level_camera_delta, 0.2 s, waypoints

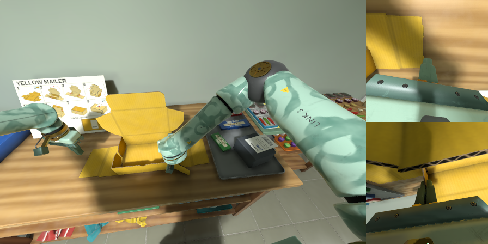R -50 461 361, -10 72 68, -99 0 -14, 2. L -457 460 308, 2 100 2, -99 1 11, 0. Base. Head -13 42. Camera 517, 0 68 74, 100 0 0

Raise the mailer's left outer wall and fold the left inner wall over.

R499505500499500500498 L488519511497481501501
